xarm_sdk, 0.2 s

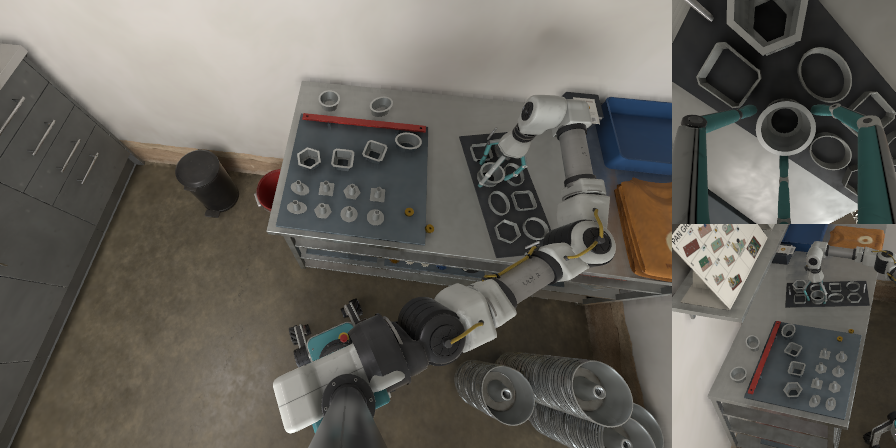R 393 -731 27, -6 0 -100, -99 12 5, 94, tips 0 -54 200, 46 27 200, -46 27 200. Base. Camera 115 -34 913, 33 -13 -93, -38 -92 -1
arm.set_servo_cartesian([393.0, -731.0, 26.6, 176.9, -0.5, -97.1])
arm.set_gripper_position(457)
arm.move_thumb(0.0, -53.6, 199.8)
arm.move_index(46.1, 26.5, 199.6)
arm.move_middle(-46.3, 26.6, 199.9)
base.move(0.0, 0.0, 0.0)

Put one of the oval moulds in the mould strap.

arm.set_servo_cartesian([394.1, -730.4, 50.8, 176.9, -0.5, -97.1])
arm.set_gripper_position(460)
arm.move_thumb(0.0, -54.2, 199.2)
arm.move_index(46.8, 27.0, 199.6)
arm.move_middle(-46.6, 26.7, 199.9)
